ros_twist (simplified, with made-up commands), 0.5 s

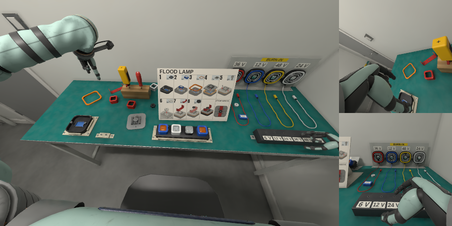R 356 -589 111, 22 66 -72, 95 -31 0, 34, tips 13 7 104, 12 70 105, 5 37 62. L 524 375 300, -8 6 -99, -53 -85 -1, 43, tips 13 -1 104, 12 -77 105, 5 -36 62. Base. Camera 110 2 598, 59 5 -80, 7 -100 -1

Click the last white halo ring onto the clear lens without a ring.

right_twist: {linear: {x: 0.004, y: 0.004, z: 0.001}, angular: {x: 0.00, y: 0.00, z: 0.00}}
right_gripper: {position: 0.034}
right_thumb: {thumb_x: 0.000, thumb_y: 0.000, thumb_z: 0.000}
right_index: {index_x: 0.000, index_y: 0.000, index_z: 0.000}
right_middle: {middle_x: 0.000, middle_y: 0.000, middle_z: 0.000}
left_twist: {linear: {x: 0.006, y: 0.005, z: -0.005}, angular: {x: 0.00, y: 0.00, z: 0.00}}
left_gripper: {position: 0.043}
left_thumb: {thumb_x: 0.000, thumb_y: 0.000, thumb_z: 0.000}
left_index: {index_x: 0.000, index_y: 0.000, index_z: 0.000}
left_middle: {middle_x: 0.000, middle_y: 0.000, middle_z: 0.000}
cmd_vel: {linear: {x: 0.170, y: 0.066}, angular: {z: -0.421}}
